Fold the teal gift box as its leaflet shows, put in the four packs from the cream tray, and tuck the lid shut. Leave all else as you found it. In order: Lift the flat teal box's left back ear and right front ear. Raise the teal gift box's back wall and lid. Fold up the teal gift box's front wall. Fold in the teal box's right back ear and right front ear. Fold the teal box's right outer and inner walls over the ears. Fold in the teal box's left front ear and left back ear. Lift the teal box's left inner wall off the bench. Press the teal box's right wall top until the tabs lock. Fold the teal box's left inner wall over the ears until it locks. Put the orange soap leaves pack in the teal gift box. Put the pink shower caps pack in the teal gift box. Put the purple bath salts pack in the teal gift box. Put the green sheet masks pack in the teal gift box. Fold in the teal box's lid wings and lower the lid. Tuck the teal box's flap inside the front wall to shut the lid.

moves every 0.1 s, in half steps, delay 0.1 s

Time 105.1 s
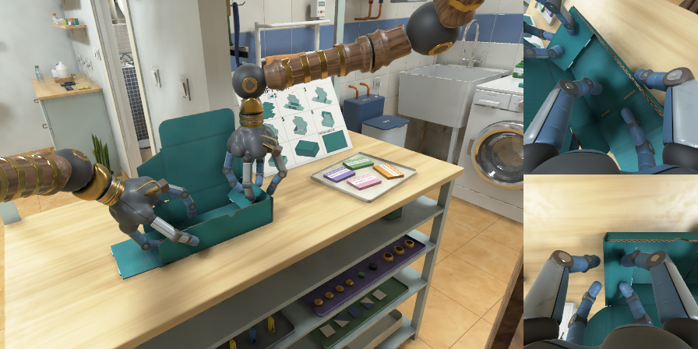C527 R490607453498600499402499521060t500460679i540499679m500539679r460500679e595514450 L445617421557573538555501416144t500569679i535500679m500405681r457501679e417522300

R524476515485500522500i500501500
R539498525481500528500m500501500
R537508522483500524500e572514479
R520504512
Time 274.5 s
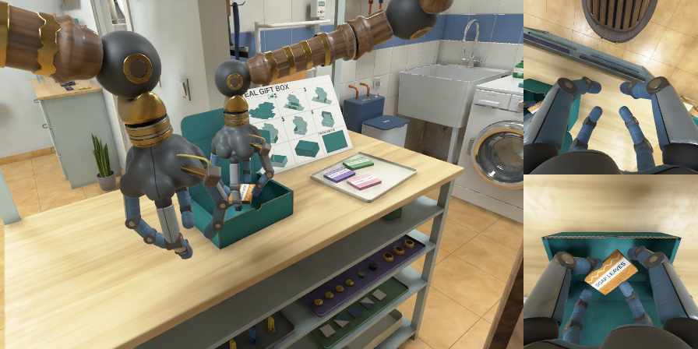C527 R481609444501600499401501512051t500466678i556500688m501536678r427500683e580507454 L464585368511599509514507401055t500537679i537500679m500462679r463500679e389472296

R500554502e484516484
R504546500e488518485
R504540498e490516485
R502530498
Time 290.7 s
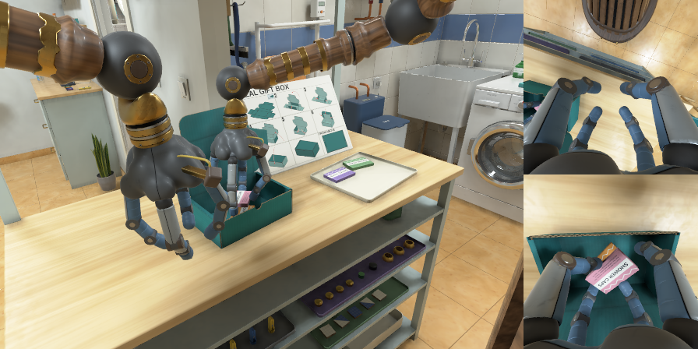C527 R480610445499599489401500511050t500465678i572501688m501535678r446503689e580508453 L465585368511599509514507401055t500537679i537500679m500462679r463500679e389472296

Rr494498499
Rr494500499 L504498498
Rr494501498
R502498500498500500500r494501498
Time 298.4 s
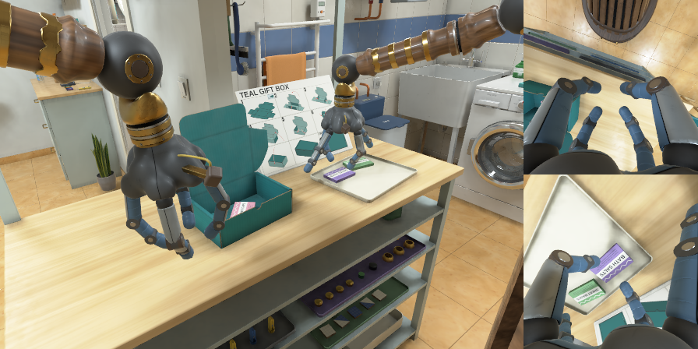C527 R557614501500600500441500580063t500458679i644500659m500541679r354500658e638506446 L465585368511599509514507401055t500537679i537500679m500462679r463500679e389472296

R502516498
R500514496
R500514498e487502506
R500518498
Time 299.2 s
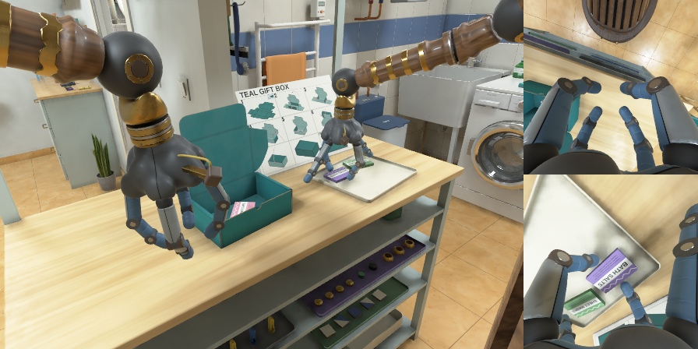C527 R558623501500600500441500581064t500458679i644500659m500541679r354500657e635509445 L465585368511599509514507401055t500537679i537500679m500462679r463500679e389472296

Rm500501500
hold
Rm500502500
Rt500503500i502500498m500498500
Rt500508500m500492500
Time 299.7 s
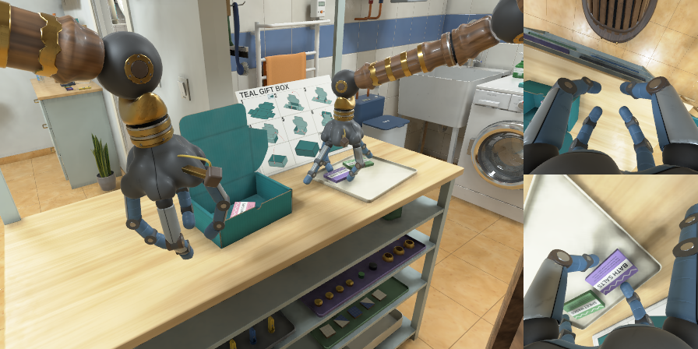C527 R557623501500600500441500581064t500458679i644500659m500541678r354500657e634509445 L465585368511599509514507401055t500537679i537500679m500462679r463500679e389472296

Rt500512500m500489501
Rt500512500m500489500
Rt500501498m500498498
Rt500504496i500500499m500493495r503500503
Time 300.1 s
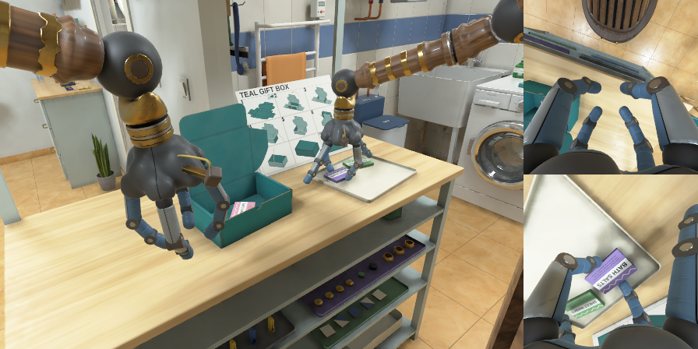C527 R557623501500600500441500581053t500464681i643500660m500537681r354500657e635509445 L465585368511599509514507401055t500537679i537500679m500462679r463500679e389472296

Rt500507495i495500504m500488493r508500507
Ri493500506m500489496r509500508
Ri494500505r509500507
Ri495500503r509500506
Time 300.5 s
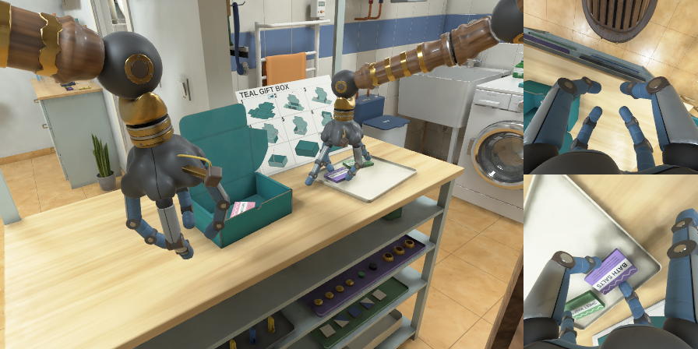C527 R557623501500600500441500581053t500464678i635500667m500536678r363500665e634509445 L465585368511599509514507401055t500537679i537500679m500462679r463500679e389472296

Ri495500503r508500505
R502500498r508500505
R502494498i502500499r508500505
R502482498r508500505
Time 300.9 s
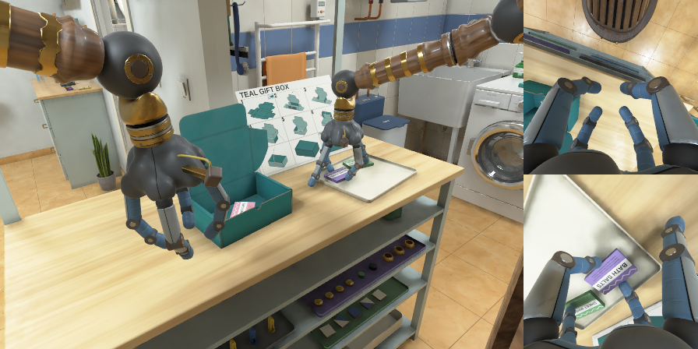C527 R557623501500600500441500581053t500464678i625500674m500536678r371500670e634509445 L465585368511599509514507401055t500537679i537500679m500462679r463500679e389472296

R500466498
R500444498m500489496r504500502e514476512
R500428496e518466516
R495416493500498500500e518466516
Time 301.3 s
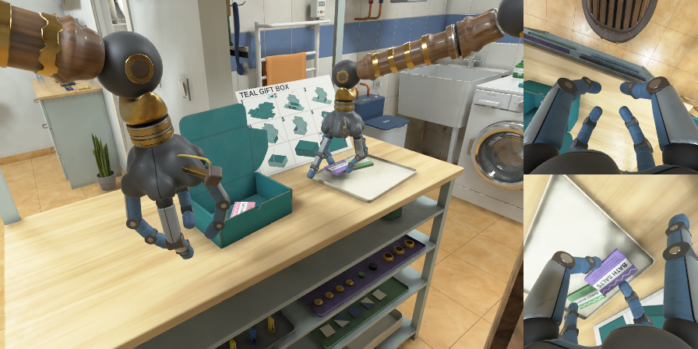C527 R557614501500600500441500581053t500464678i629500671m500537678r379500675e638506446 L465585368511599509514507401055t500537679i537500679m500462679r463500679e389472296

R486414484500494498500r503500501e514466516
R467432462498488498500e500474518
R449452442498480500500e486484518
R433466428498476500500r503500501e474494517
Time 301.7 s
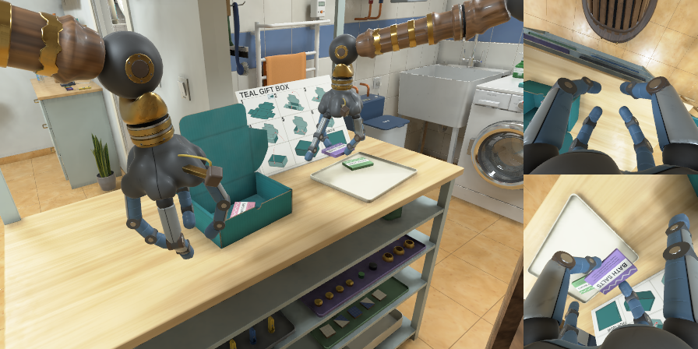C527 R550598493500600500434500575053t500464678i629500671m500536678r382500676e641499449 L465585368511599509514507401055t500537679i537500679m500462679r463500679e389472296

R428472424500474500500e464498518
R428478422500472500500e456500519
R428482422498472500500e450500520
R426488422498472500500e440504521
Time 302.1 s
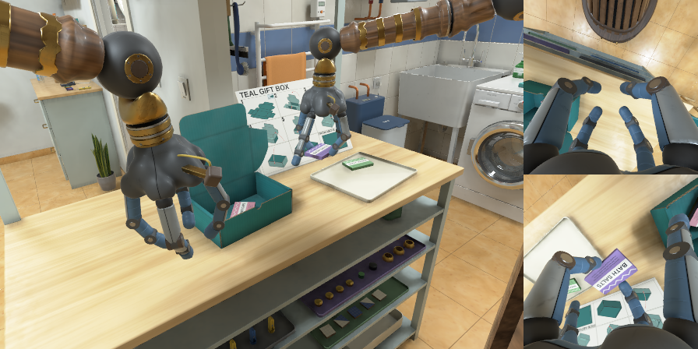C527 R536593479500600501421500561053t500464678i629500671m500536678r384500677e636498452 L465585368511599509514507401055t500537679i537500679m500462679r463500679e389472296

R424494425500472500500e434506520
R422496425500472500500e428508517
R420498425498472500500e423508515
R421500427498474500500e419510512
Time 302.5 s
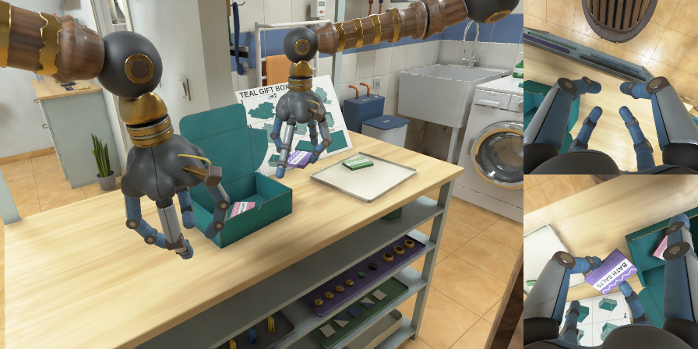C527 R517592460501600500409500541053t500464678i629500671m500536678r384500677e618500457 L465585368511599509514507401055t500537679i537500679m500462679r463500679e389472296

R421502427500474502500e416510508
R421508429500472502500
R419514431500472500500
R418516436500472502500
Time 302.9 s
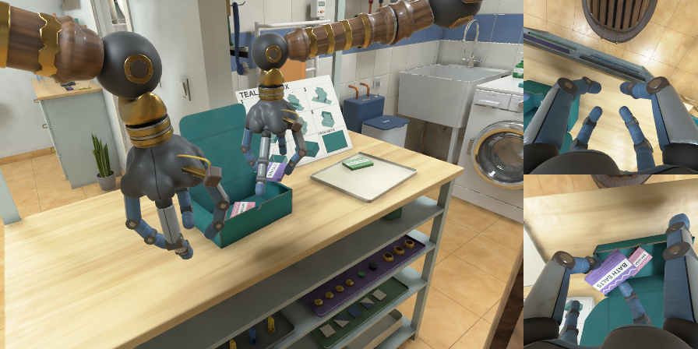C527 R498594445501600500402501520053t500464678i629500671m500536678r384500677e599502458 L465585368511599509514507401055t500537679i537500679m500462679r463500679e389472296

R424516441500474502500e410506493
R455508463
R486500488498496502500
R504498500
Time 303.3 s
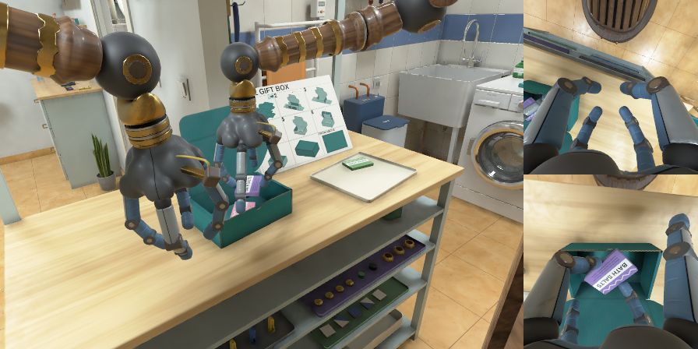C527 R487596437501600500400501508053t500464678i629500671m500536678r385500677e587503457 L464585368511599509514507401055t500537679i537500679m500462679r463500679e389472296

R508498501500500502500
hold
Rt500509497i501500499m500485494r498500499
R500502502t500516493i502500498m500475488r496500498
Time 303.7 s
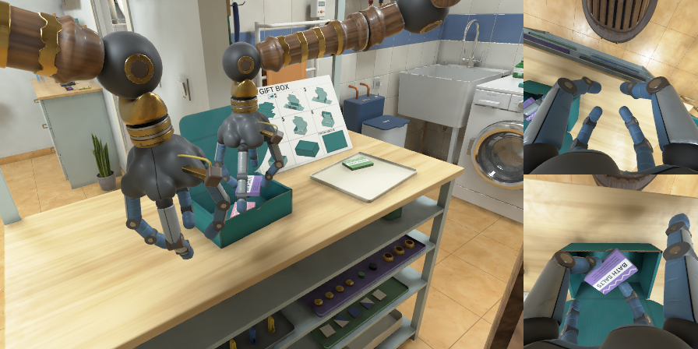C527 R488596437500600500400500508053t500464678i629500671m500536678r384500677e587503457 L465585368511599509514507401055t500537679i537500679m500462679r463500679e389472296

R498506504t500522490m500469484r497500499
Ri503500498m500469483r499500500
Rt500522489r502500501
Rm500469483r503500501
Ri503500498
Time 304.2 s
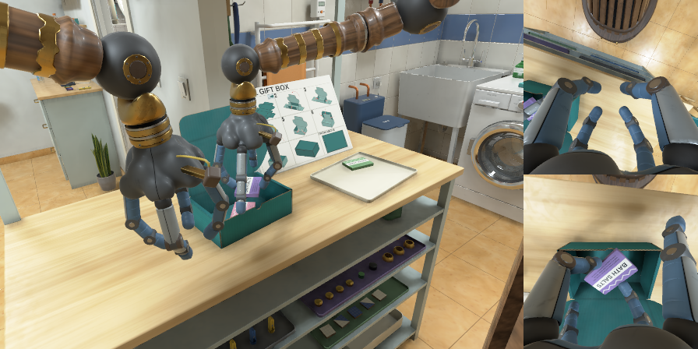C527 R487597438500600500400500508051t500464678i626500673m500535678r383500676e587503457 L465585368511599509514507401055t500537679i537500679m500462679r463500679e389472296

hold
hold
R504498502
hold
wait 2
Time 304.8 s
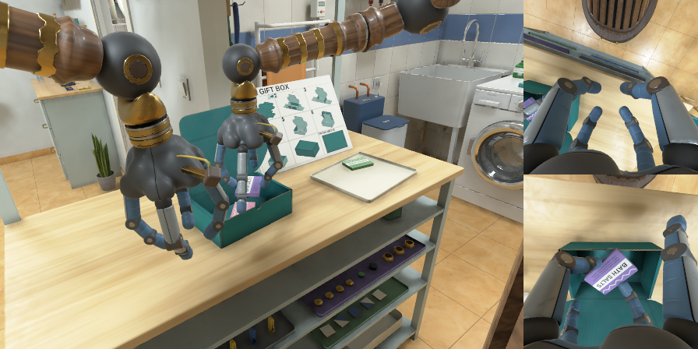C527 R487597438500600500400500508051t500464678i626500673m500535678r384500677e587503457 L465585368511599509514507401055t500537679i537500679m500462679r463500679e389472296

Ri505500497r504500501
Ri504500497r514500505
Ri487500507r514500505
Ri487500507r514500504
Ri487500507r514500504
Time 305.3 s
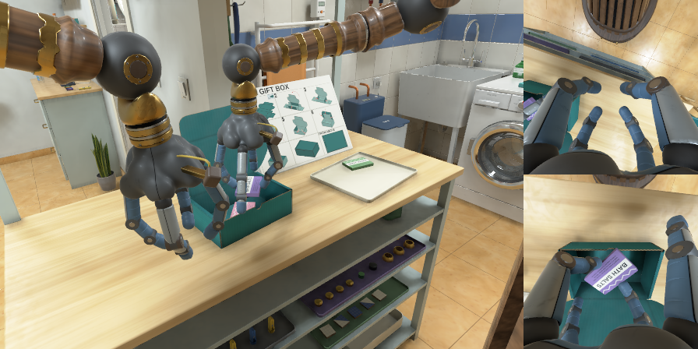C527 R487597438500600500400500508051t500464678i622500675m500535678r397500681e587503457 L465585368511599509514507401055t500537679i537500679m500462679r463500679e389472296

Ri486500506r514500503
Ri486500506r513500503
Ri486500505r513500502
Ri486500504r511500502
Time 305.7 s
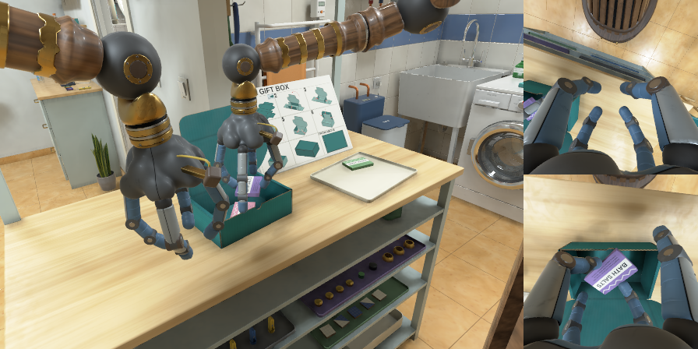C527 R487597438500600500400500508051t500465678i605500683m500535678r414500685e587503457 L465585368511599509514507401055t500537679i537500679m500462679r463500679e389472296

Ri485500504r511500502
hold
hold
Ri505500498r511500501
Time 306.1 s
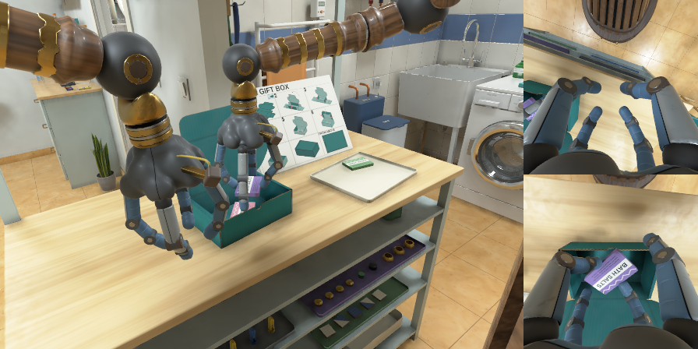C527 R487597438500600500400500508051t500465678i590500687m500535678r426500687e587503457 L465585368511599509514507401055t500537679i537500679m500462679r463500679e389472296

Ri505500498r511500501
Ri504500498r511500501
Ri499500499r511500500
Ri497500500r511500500
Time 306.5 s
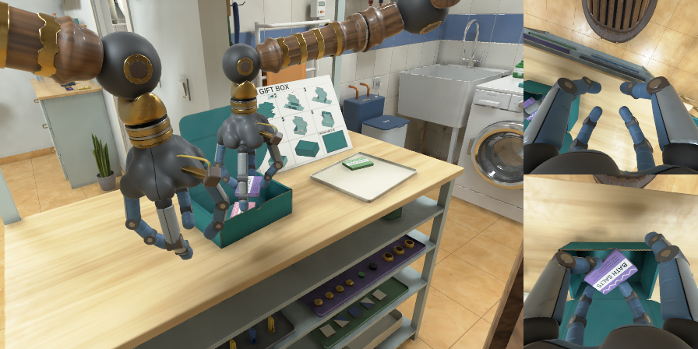C527 R487597438500600500400500508051t500465678i593500685m500535678r439500688e587503457 L465585368511599509514507401055t500537679i537500679m500462679r463500679e389472296

Ri496500500r511500500
Ri495500500r510500500
hold
Ri495500500r510500499
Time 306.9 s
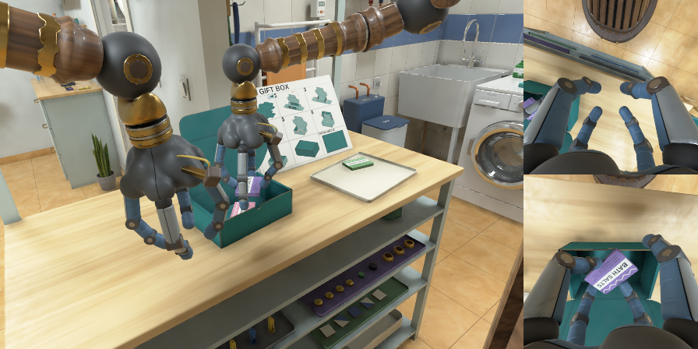C527 R487597438500600500400500508051t500465678i588500685m501535678r446500689e587503457 L465585368511599509514507401055t500537679i537500679m500462679r463500679e389472296

Ri495500500r510499499
Ri495500500m498469483r509499499
Ri495500500
Ri505500497
Ri496500499
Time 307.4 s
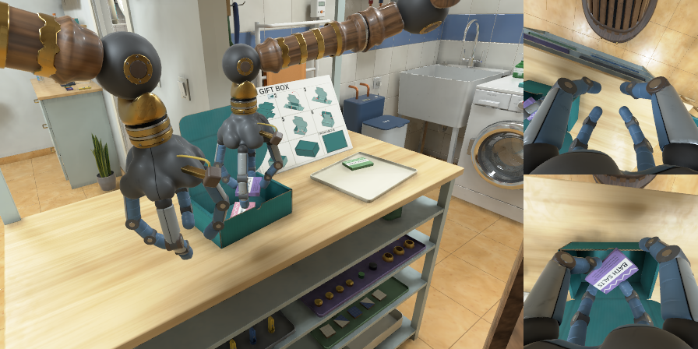C527 R487597438500600500400500508051t500465678i581500685m502535678r447501689e587503457 L465585368511599509514507401055t500537679i537500679m500462679r463500679e389472296

Ri494500500
Ri491500500r508498499
Ri493500499
Ri495500499
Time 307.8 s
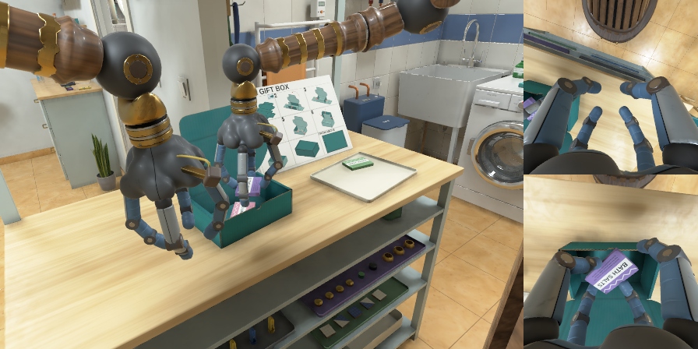C527 R487597438500600500400500508051t500465678i575500684m502535678r447501689e587503457 L465585368511599509514507401055t500537679i537500679m500462679r463500679e389472296

Ri495500499
hold
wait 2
R483506524
R465516545
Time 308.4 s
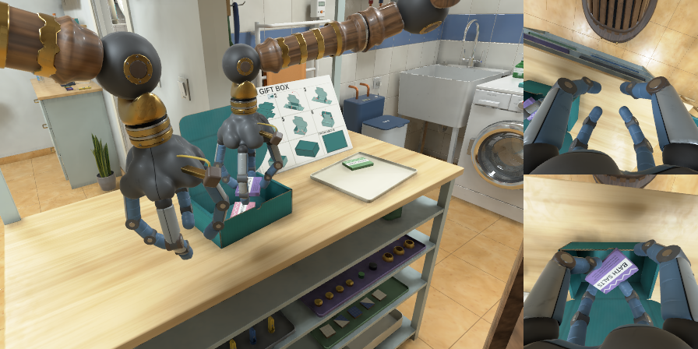C527 R487598439500600500400500508051t500465678i569500683m502535678r447500689e587503457 L465585368511599509514507401055t500537679i537500679m500462679r463500679e389472296

R470526538
R484536520e475508493
R497544506502500502500e485512490
R502548500e488520485
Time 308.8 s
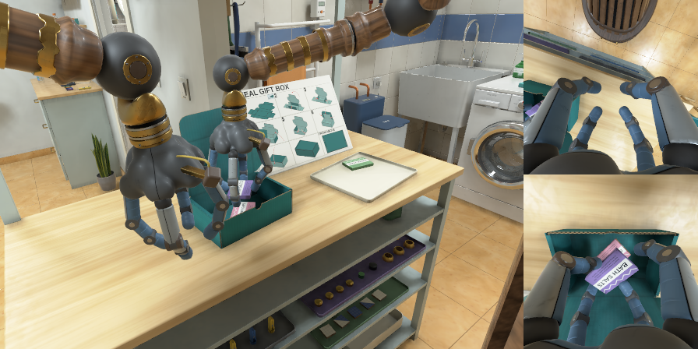C527 R481605446501600500400501508051t500465678i569500683m502535678r447500689e581504456 L464585368511599509514507401055t500537679i537500679m500462679r463500679e389472296

R504548498e490522483
R504546498e488520483
R502536500
R502528500
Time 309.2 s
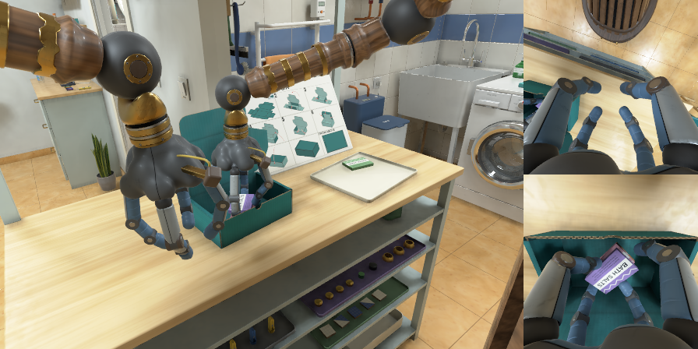C527 R481615446500600500400500509051t500465678i569500683m502535678r447500689e579508453 L465585368511599509514507401055t500537679i537500679m500462679r463500679e389472296

R502514500
hold
R504498500
hold
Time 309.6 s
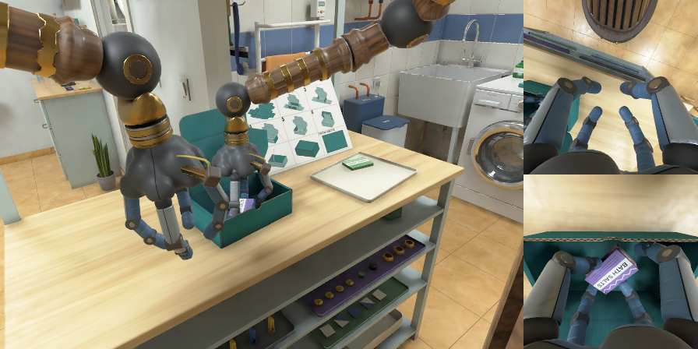C527 R481618446500600500400500509051t500465678i569500683m502535678r447500689e578510451 L465585368511599509514507401055t500537679i537500679m500462679r463500679e389472296

Rt500499498i498500498m499495496r494500499
Rt500489500m498506499
Rt500489499i498500498r494500499
Rt500487500i496500498m498508500r494500499
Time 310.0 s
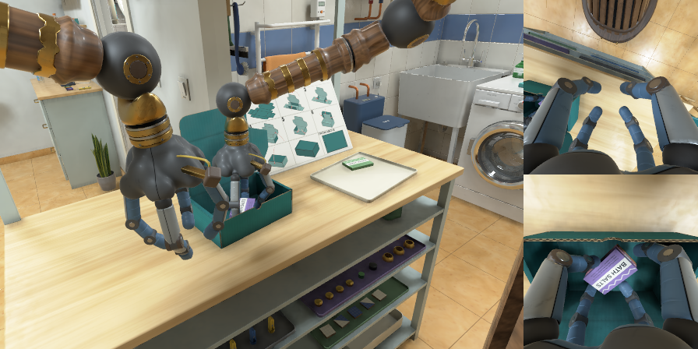C527 R481618446500600500400500509060t500457678i567500681m500537676r443500688e579510451 L465585368511599509514507401055t500537679i537500679m500462679r463500679e389472296

Rt500497501i496500498m500508502r494500499
Rt500503501i497500499m500505502r494500498
Rt500505501m501502502r494500498
Rr494500498
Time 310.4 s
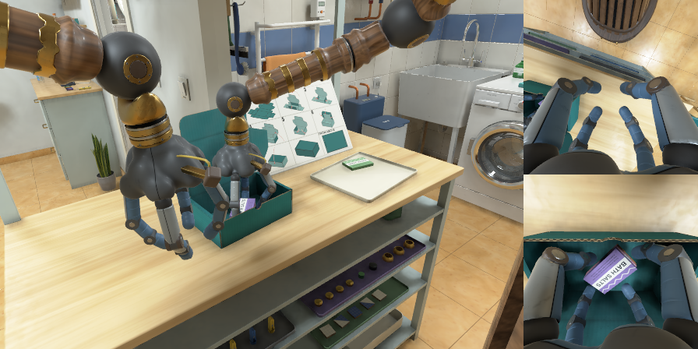C527 R481618446500600500400500509072t500454678i563500679m500546678r435500686e579510451 L465585368511599509514507401055t500537679i537500679m500462679r463500679e389472296

Rr494500498
Rt500501500m500499500r494500498
Rr495500498
Rr498500498
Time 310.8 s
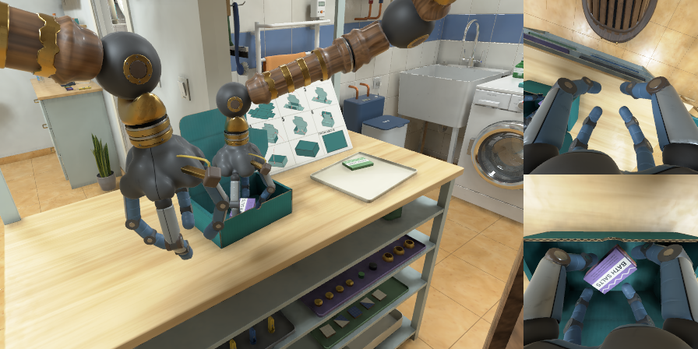C527 R481618446500600500400500509070t500455679i563500679m500545679r429500684e579510451 L465585368511599509514507401055t500537679i537500679m500462679r463500679e389472296

Rr501500498
R502494500r503500499
R502466500r504500499
R504432500r504500499
R516412496500502500500r504500498e520464528
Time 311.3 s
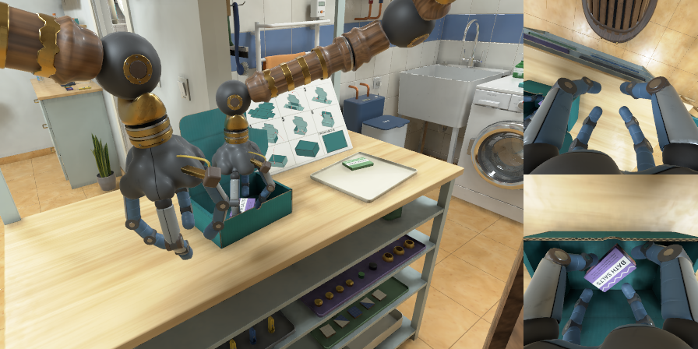C527 R481613446500600501400500509070t500455679i563500679m500545679r431500682e581507453 L465585368511599509514507401055t500537679i537500679m500462679r463500679e389472296

R529408492500504500500r504500498e532464530
R557426507498512500500r504500498e557476523
R583452522498518498500e580486514
R601472538498524498500e597490506
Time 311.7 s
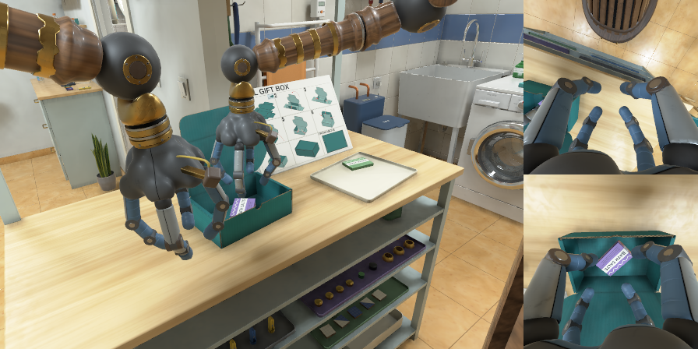C527 R490596447499600501401499515070t500455679i563500679m500545679r437500679e594502459 L464585368511599509514507401055t500537679i537500679m500462679r463500679e389472296

R611484551500528498500e605494499
R612488561500530498500e604492495
R606492564498530498500e596490490
R599496570498528498500e585488488
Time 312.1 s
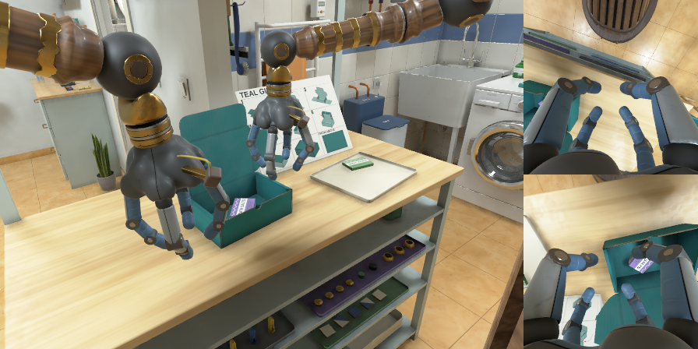C527 R510592457499600501406499533070t500455679i563500679m500545679r437500679e613500458 L465585368511599509514507401055t500537679i537500679m500462679r463500679e389472296

R594498579500528498500e575490485
R591500584500530498500e567490484
R591500582500530500500e560490483
R593500581500530500500e554490483
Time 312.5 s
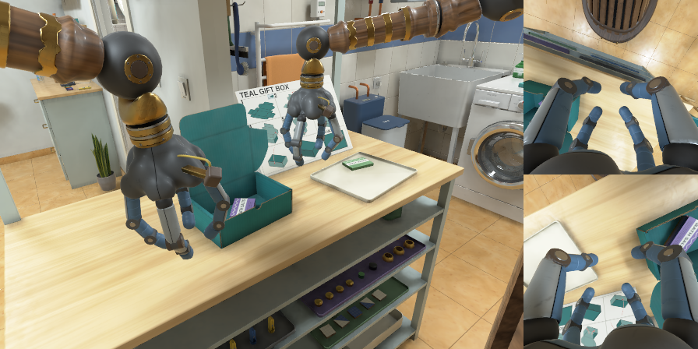C527 R531592474500600500415500553070t500455679i563500679m500545679r437500679e632498454 L465585368511599509514507401055t500537679i537500679m500462679r463500679e389472296

R591500582500530498500e546490484
R589506582502530498500e537494485
R587512582502530500500e529496486
R587514584502528500500e521498489
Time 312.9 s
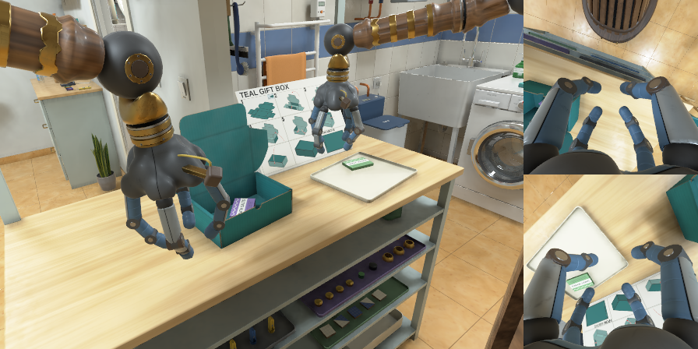C527 R554593494500600500432500573070t500455679i563500679m500545679r437500679e645496449 L465585368511599509514507401055t500537679i537500679m500462679r463500679e389472296

R585516584502528500500e511500495
R583520583502528500500e504502498
R580524579502528500500e496506500
R564542563502522500500e484516500
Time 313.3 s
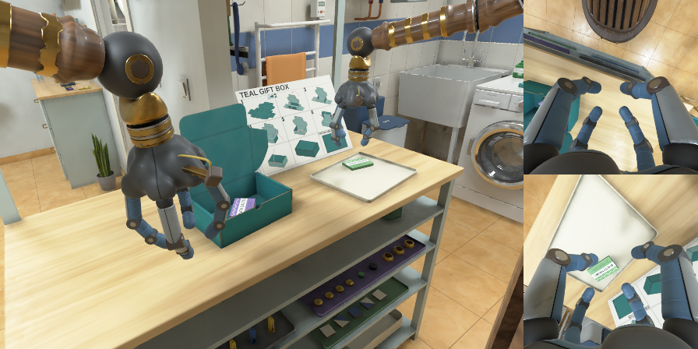C527 R570597511500600500447500585070t500455679i563500679m500545679r437500679e648496447 L465585368511599509514507401055t500537679i537500679m500462679r463500679e389472296

R544558543502516500500e472522501
R521540520
hold
R497498494502500498500
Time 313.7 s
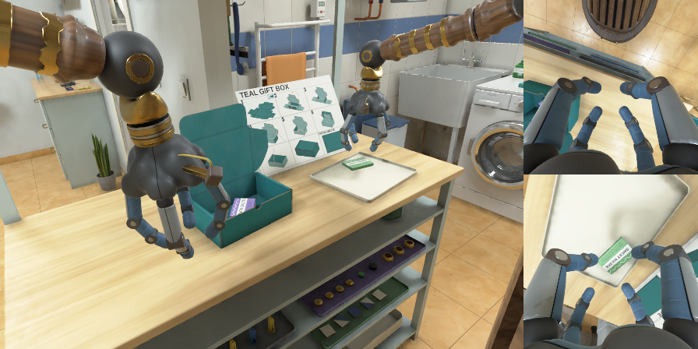C527 R581607522499600499459500591070t500455679i563500679m500545679r437500679e645499447 L465585368511599509514507401055t500537679i537500679m500462679r463500679e389472296

hold
hold
hold
hold
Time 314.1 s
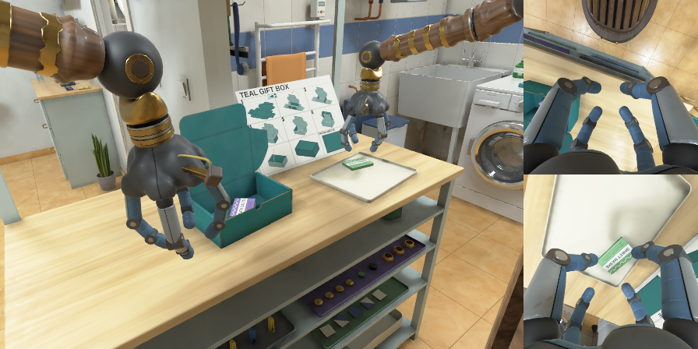C527 R581607522500600500459500591070t500455679i563500679m500545679r437500679e644499447 L465585368511599509514507401055t500537679i537500679m500462679r463500679e389472296

R498498496
R497496494
hold
hold
R500498498
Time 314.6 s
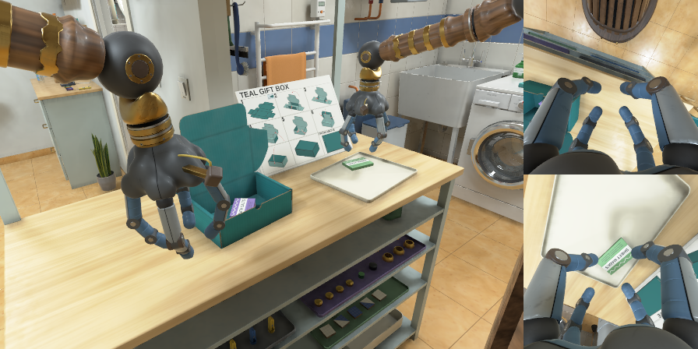C527 R581607522500600500459500591070t500455679i563500679m500545679r437500679e645499447 L465585368511599509514507401055t500537679i537500679m500462679r463500679e389472296

hold
R500502496t500502499i567500490m500497499r433500490
R499506492498500500500t500504499i577500484m500493498r423500484
R499510490498500498500t500500501i559500482m500500501r441500482
R499512488498500498500i524500486m500502501r476500485
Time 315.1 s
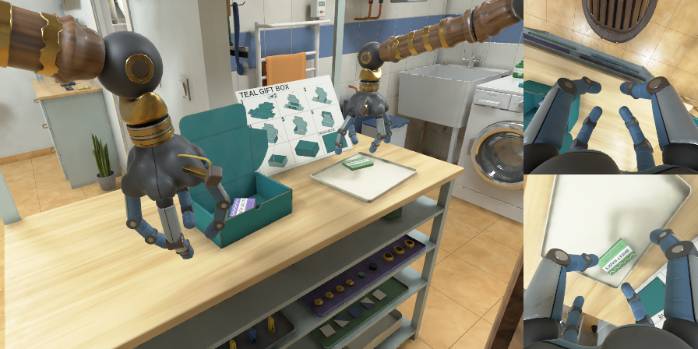C527 R581608521500600499459501591065t500457678i618500676m500542678r382500676e644500447 L465585368511599509514507401055t500537679i537500679m500462679r463500679e389472296

R499512488498500498500t500498501i512500490r488500490
R501510490496500498500
R501510490i504500496
R499512490498502498500i505500496
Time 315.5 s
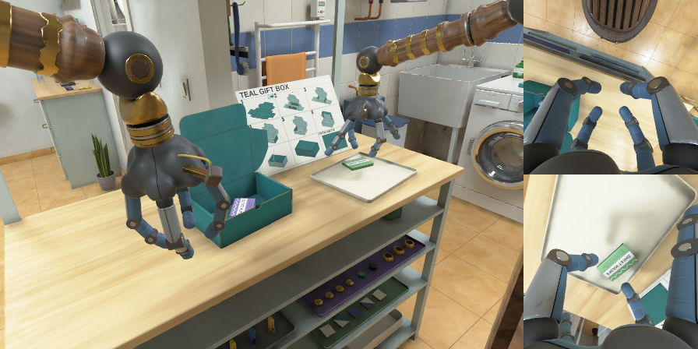C527 R580611519502600497458504591068t500456679i642500661m500544679r356500659e642501447 L465585368511599509514507401055t500537679i537500679m500462679r463500679e389472296

R499512490498502498500
R499512488496500498500
R499512488i501500499
R497512490498500498500
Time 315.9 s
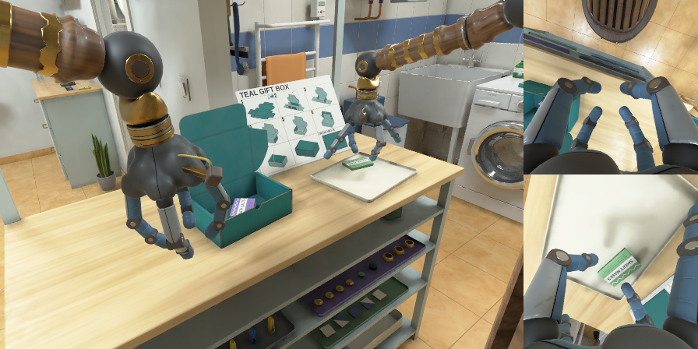C527 R580615517503600494459507591068t500456679i646500657m500544679r355500658e640503447 L465585368511599509514507401055t500537679i537500679m500462679r463500679e389472296

R499514492498500498500
R501518494
R502518496
R500516496
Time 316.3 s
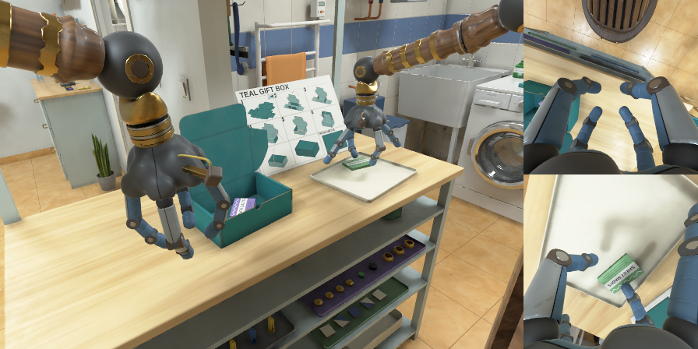C527 R580618516504600492459508591068t500456679i646500658m500544679r355500658e638504447 L465585368511599509514507401055t500537679i537500679m500462679r463500679e389472296

R501512494
R505506487
R508506479m500502501e504500500
R511506474498500498500
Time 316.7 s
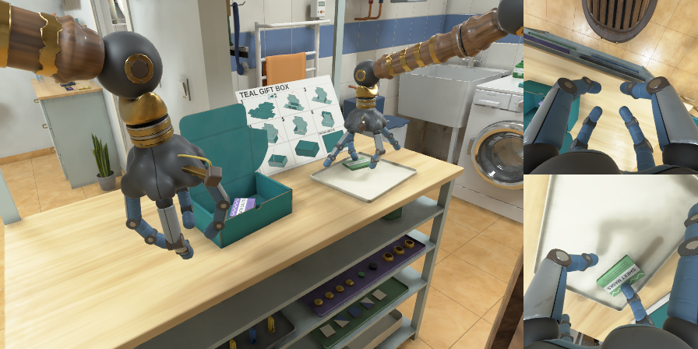C527 R580620515503600493459507591068t500456679i646500658m500543678r355500658e638506446 L465585368511599509514507401055t500537679i537500679m500462679r463500679e389472296

R511504474m500502502
R509504477
R506498485
R502490496498500500500
